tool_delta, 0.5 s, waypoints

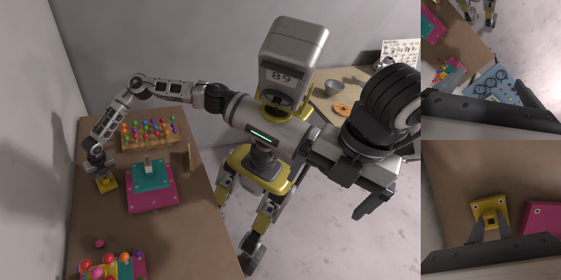R -386 916 629, 0 100 0, 83 0 55, 27. L 235 356 237, 0 100 0, 80 0 -60, 110. Base. Camera 962, 6 71 70, 100 -9 0

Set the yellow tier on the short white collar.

R495507448500500500473 L500500500 B500500500
